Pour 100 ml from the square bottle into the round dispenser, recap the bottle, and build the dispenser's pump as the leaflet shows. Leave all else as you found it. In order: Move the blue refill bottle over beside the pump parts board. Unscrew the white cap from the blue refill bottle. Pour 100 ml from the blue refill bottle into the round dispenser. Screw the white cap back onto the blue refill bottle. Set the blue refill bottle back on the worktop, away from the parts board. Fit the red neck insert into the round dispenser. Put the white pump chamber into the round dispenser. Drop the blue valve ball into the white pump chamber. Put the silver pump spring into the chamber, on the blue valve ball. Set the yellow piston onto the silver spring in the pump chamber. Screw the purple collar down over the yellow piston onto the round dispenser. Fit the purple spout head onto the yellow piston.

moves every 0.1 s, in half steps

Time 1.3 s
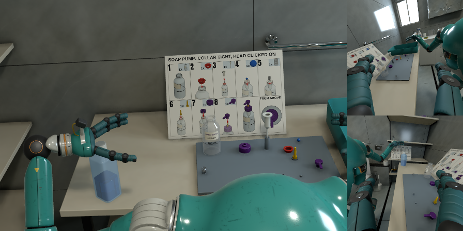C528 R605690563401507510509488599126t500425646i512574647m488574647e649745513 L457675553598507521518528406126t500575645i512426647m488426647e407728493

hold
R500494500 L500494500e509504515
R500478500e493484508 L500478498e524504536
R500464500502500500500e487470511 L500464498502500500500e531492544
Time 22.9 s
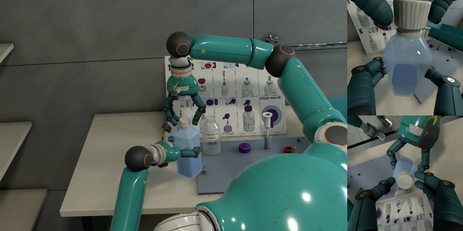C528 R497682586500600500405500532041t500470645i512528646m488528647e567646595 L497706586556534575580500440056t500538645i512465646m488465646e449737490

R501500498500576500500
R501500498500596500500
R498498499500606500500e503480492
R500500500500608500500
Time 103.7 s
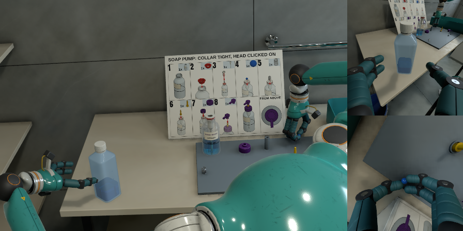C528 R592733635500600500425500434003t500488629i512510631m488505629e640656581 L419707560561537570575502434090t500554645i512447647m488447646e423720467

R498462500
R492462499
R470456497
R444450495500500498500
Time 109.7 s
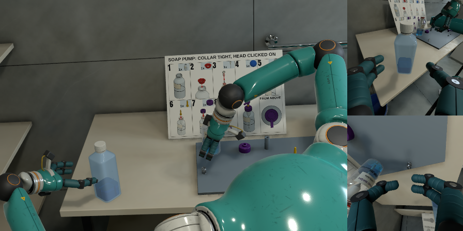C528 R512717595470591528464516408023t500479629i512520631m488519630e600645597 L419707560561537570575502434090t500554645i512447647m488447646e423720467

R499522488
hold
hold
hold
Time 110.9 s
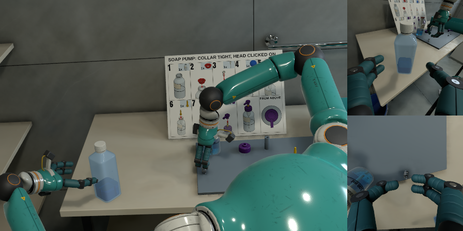C528 R510727596491599509467505406023t500479629i512520631m488519630e586649599 L419707561561537570575502434090t500554645i512447647m488447646e423720467

R493522507483500483500
R496526504489500487500
R498528502
R500528500
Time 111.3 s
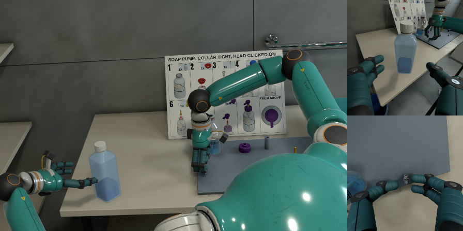C528 R509732597500600500468500405023t500479629i512520631m488519630e580652600 L419707561561537570575502434090t500554645i512447647m488447646e423720467

R500526500500500500500
R500516500
hold
R500500500
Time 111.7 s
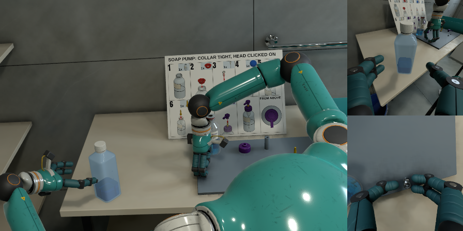C528 R509736597501600500468500405023t500479629i512520631m488519630e579654600 L419707561561537570575502434090t500554645i512447647m488447646e423720467

hold
hold
R502498498
R502496494
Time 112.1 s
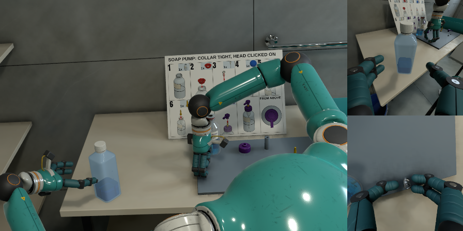C528 R509736597501600500468500405023t500479629i512520631m488519630e579654600 L419707560561537570575502434090t500554645i512447647m488447646e423720467

hold
hold
hold
Rt500504500i500495500m500495500
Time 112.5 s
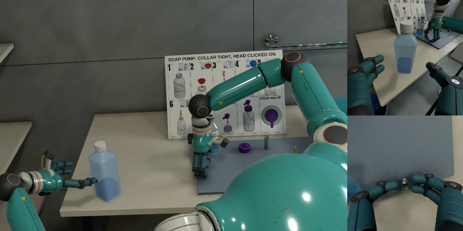C528 R509735596500600500468500405023t500479629i512520631m488519630e579653600 L419707560561537570575502434090t500554645i512447647m488447646e423720467

hold
Rt500504500i500495500
Rt500503500i500495500m500495500
Rt500503500i500495500m500495500
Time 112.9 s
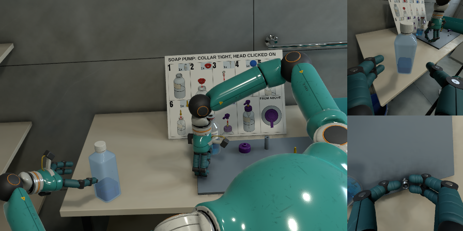C528 R509735597500600500468500405014t500484629i512514631m488514630e579653600 L419707560561537570575502434090t500554645i512447647m488447646e423720467

Rt500503500i500495500m500495500
Rt500504500i500495500m500495500
Rt500504500i500495500m500495500
Rt500499500i500495500m500501500
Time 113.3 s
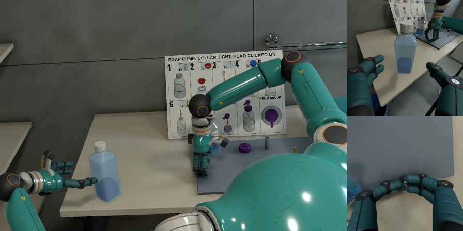C528 R509735597500600500468500405005t500487630i512509631m488509631e579653600 L419707560561537570575502434090t500554645i512447647m488447646e423720467

Rt500500499i500499499m500499499
Rt500502498i500499498m500498498
Ri500500499m500498499
Ri500499499
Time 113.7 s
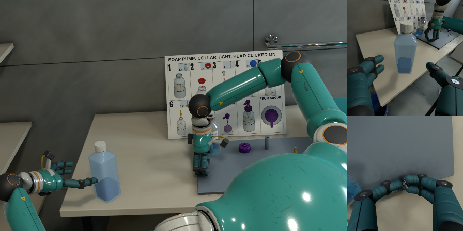C528 R509735597500600500468500405004t500487629i512508630m488509630e579653600 L419707560561537570575502434090t500554645i512447647m488447646e423720467

Rt500502500
hold
hold
R500480500
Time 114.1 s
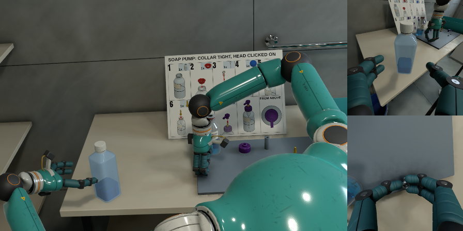C528 R509735597500600500468500405004t500487630i512508630m488509630e579653600 L419707560561537570575502434090t500554645i512447647m488447646e423720467

R500458500
R500446500
R500440504
R503430514
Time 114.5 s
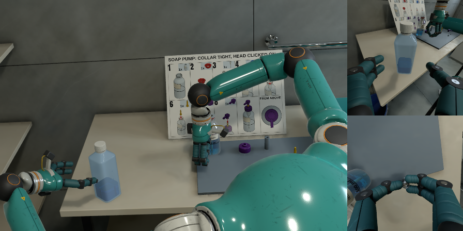C528 R509725597500600500468500405004t500487630i512508630m488509630e581649599 L419707560561537570575502434090t500554645i512447647m488447646e423720467

R506420525
R511418541
R513422555e513476491
R516430568e511478491
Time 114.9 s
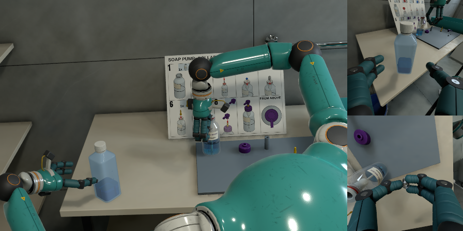C528 R511707605500600499468499405004t500487630i512508630m488509630e585644597 L419707560561537570575502434090t500554645i512447647m488447646e423720467

R520440576
R520450578
R518458574
R515470559502500498500t500502499m500498499
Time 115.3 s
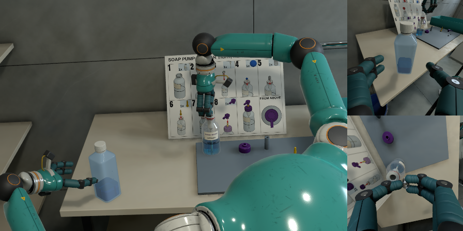C528 R515696620500600499468499405004t500487630i512508630m488509630e585642596 L419707560561537570575502434090t500554645i512447647m488447646e423720467

R511482541i500499500m500497499
R506492523
hold
Rm500498499
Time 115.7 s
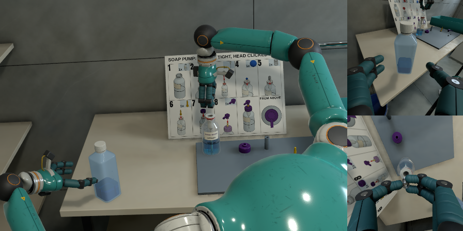C528 R517693627501600499468500405004t500487629i512508631m488508631e584642596 L419707560561537570575502434090t500554645i512447647m488447646e423720467

hold
R500504498
R500516498
R500530498
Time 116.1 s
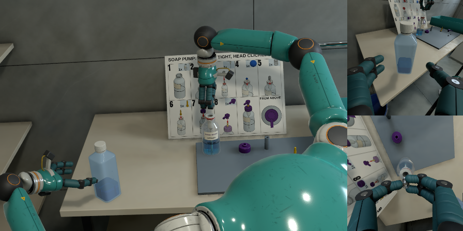C528 R517694627501600500468500405004t500487629i512508631m488508631e585643597 L419707560561537570575502434090t500554645i512447647m488447646e423720467

R500532498
R500528498
R500524498
R500524500
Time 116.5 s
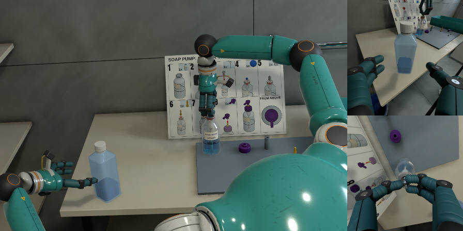C528 R517701627501600500468500405004t500487629i512508631m488508631e585645598 L419707560561537570575502434090t500554645i512447647m488447646e423720467

R500514500
R500504500
hold
hold
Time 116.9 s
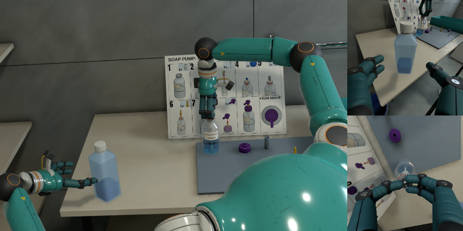C528 R517702627501600500468500405004t500487629i512508631m488508630e585646598 L419707560561537570575502434090t500554645i512447647m488447646e423720467

Rt500501500m500499500
Rt500499500i500499500m500499500
Rt500498500i500502500m500502500
Rt500497500i500503500m500503500
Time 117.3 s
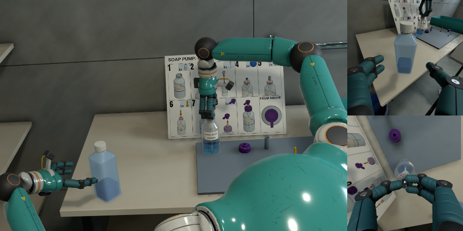C528 R517702627501600500468500405005t500486630i512508631m488508630e585646598 L419707560561537570575502434090t500554645i512447647m488447646e423720467

Rt500496500i500505500m500505500
Rt500492501i500511500m500510500
Rt500489500i500512500m500513500
Rt500490500i500508500m500509500
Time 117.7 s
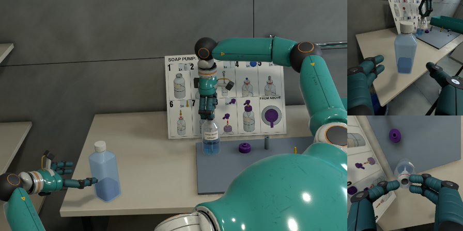C528 R517702627501600500468500405021t500479629i512517630m488517630e585646598 L419707560561537570575502434090t500554645i512447647m488447646e423720467

Rt500492500m500504500
Rt500501500
Rt500504500
hold
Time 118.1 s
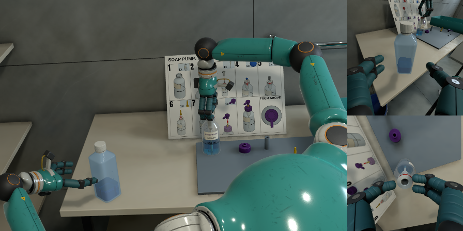C528 R517702627501600500468500405029t500475629i512521631m488521630e586646598 L419707560561537570575502434090t500554645i512447647m488447646e423720467

R500490500t500503500
R500474500
R500464500
R500466500
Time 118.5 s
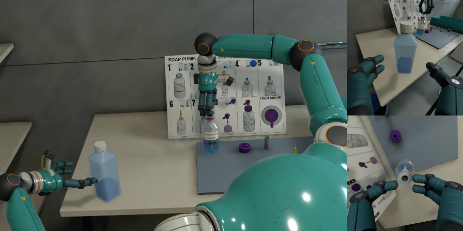C528 R517698627500600500468500405026t500478629i512521631m488521630e585644597 L419707560561537570575502434090t500554645i512447647m488447646e423720467

R500476500
R500488502
hold
R500500500
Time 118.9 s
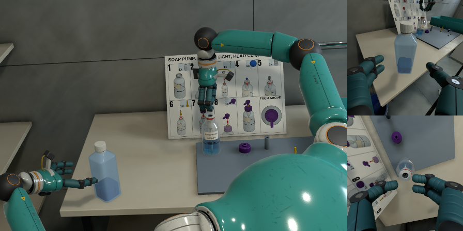C528 R517694627501600500468500405026t500478629i512521631m488521630e585643597 L419707560561537570575502434090t500554645i512447647m488447646e423720467

hold
Rt500498502i500502502m500502502
Rt500487512i500513511m500513511
Rt500470517i500532517m500532517
